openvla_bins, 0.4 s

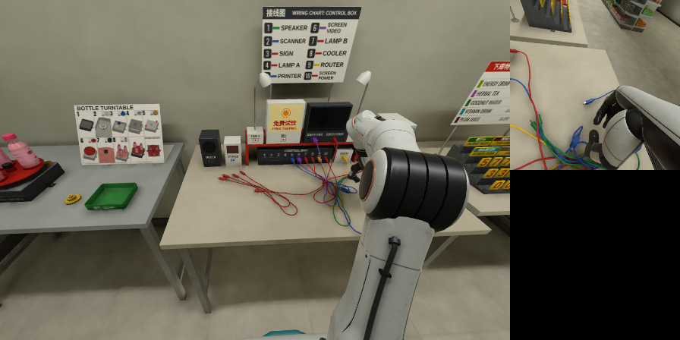R 432 61 823, -13 54 83, 81 54 -22, 3, tips 25 49 155, 26 85 157, 9 61 105, -14 57 93, -30 56 84. Base. Head -3 37. Camera 622, 0 -80 -60

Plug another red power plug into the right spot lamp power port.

104 126 155 122 208 120 5 128 128 128 128 128 128 128 128 128 128 128 128 128 128 128 128 128 128 128 128
